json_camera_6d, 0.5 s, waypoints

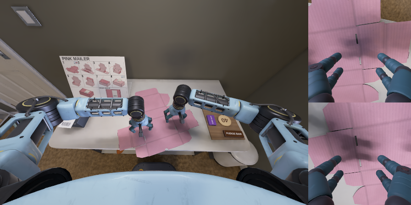R 122 91 631, 0 57 82, -99 13 -9, 75, tips 19 -46 131, 19 45 131, -19 45 131, -19 -45 131. L -72 143 596, 0 57 82, -99 13 -9, 74, tips 19 45 131, 19 -45 131, -19 -45 131, -19 45 131. Base. Head 0 55. Camera 637, 0 -57 -82
{"right": {"position": [0.122, 0.091, 0.631], "rotation": [0.159, 0.811, -0.564, -0.987, 0.129, -0.093], "gripper": 0.075, "thumb": [0.019, -0.046, 0.131], "index": [0.019, 0.045, 0.131], "middle": [-0.019, 0.045, 0.131], "ring": [-0.019, -0.045, 0.131]}, "left": {"position": [-0.072, 0.143, 0.596], "rotation": [0.157, 0.810, -0.565, -0.988, 0.131, -0.088], "gripper": 0.074, "thumb": [0.019, 0.045, 0.131], "index": [0.019, -0.045, 0.131], "middle": [-0.019, -0.045, 0.131], "ring": [-0.019, 0.045, 0.131]}, "base": [0.000, 0.000, 0.000], "head": [0.000, 0.962]}

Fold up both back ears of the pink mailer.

{"right": {"position": [0.119, 0.126, 0.676], "rotation": [0.143, 0.811, -0.568, -0.990, 0.118, -0.080], "gripper": 0.082, "thumb": [0.019, -0.049, 0.131], "index": [0.019, 0.049, 0.131], "middle": [-0.019, 0.049, 0.131], "ring": [-0.019, -0.049, 0.131]}, "left": {"position": [-0.067, 0.174, 0.643], "rotation": [0.144, 0.813, -0.564, -0.990, 0.117, -0.084], "gripper": 0.081, "thumb": [0.019, 0.049, 0.131], "index": [0.019, -0.049, 0.131], "middle": [-0.019, -0.049, 0.131], "ring": [-0.019, 0.049, 0.131]}, "base": [0.000, 0.000, 0.000], "head": [-0.003, 0.961]}
